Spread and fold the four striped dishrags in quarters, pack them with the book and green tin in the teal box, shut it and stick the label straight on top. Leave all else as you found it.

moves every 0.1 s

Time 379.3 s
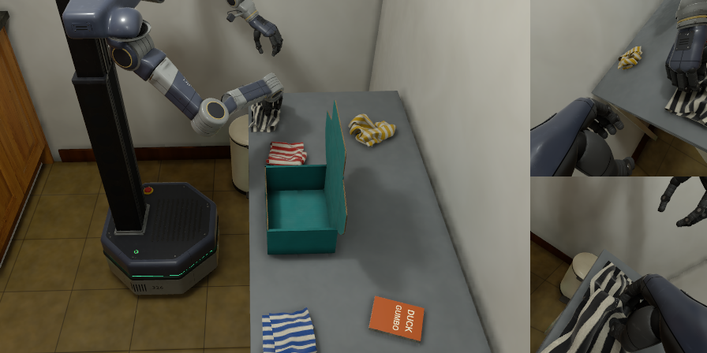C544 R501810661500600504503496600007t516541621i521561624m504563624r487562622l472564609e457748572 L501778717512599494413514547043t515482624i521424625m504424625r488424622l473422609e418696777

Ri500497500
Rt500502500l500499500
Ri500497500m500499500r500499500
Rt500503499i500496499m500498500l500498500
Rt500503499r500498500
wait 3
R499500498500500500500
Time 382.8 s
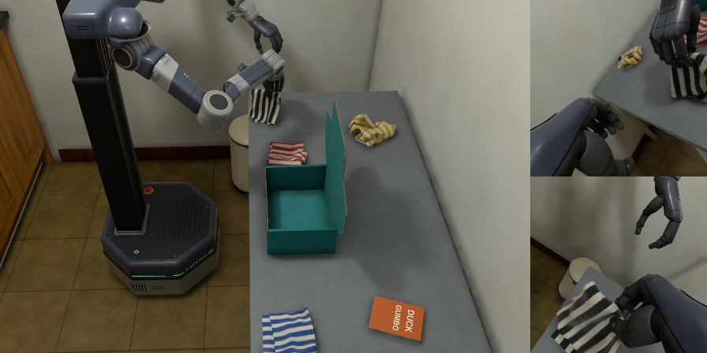C544 R502788661500600503503497600000t516543622i521558625m504558624r487554622l472556609e461739569 L501778717512599494413514547043t515482624i521424625m504424625r488424622l473422609e418696777

R500492500
R499496499
R499498499
hold
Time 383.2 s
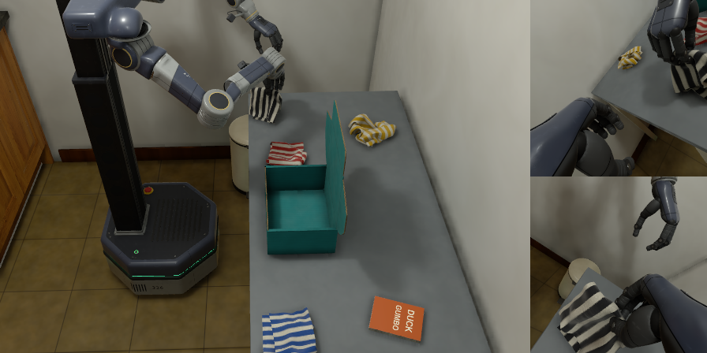C544 R502786661500600503503497600000t516543622i521558625m504558624r487554622l472556609e462738569 L501778717512599494413514547043t515482624i521424625m504424625r488424622l473422609e418696777

hold
hold
hold
hold
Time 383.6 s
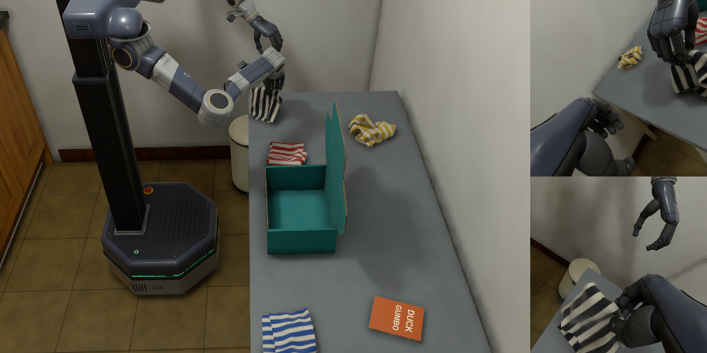C544 R502787661500600503503497600000t516543622i521558625m504558624r487554622l472556609e462738569 L501778717512599494413514547043t515482624i521424625m504424625r488424622l473422609e418696777

hold
hold
hold
hold
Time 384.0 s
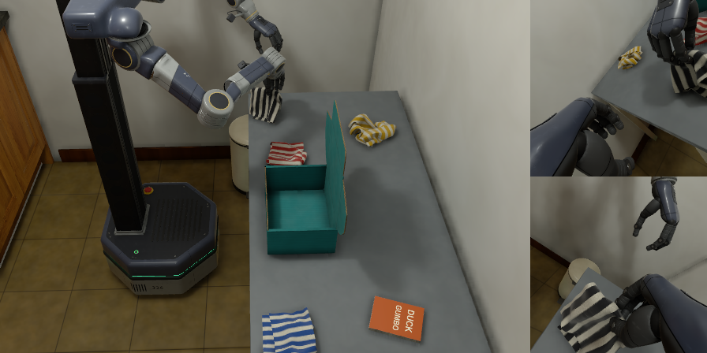C544 R502787661500600503503497600000t516543622i521558625m504558624r487554622l472556609e462738569 L501778717512599494413514547043t515482624i521424625m504424625r488424622l473422609e418696777

hold
hold
R500497499501502500500e501496498
R502494498501504500500
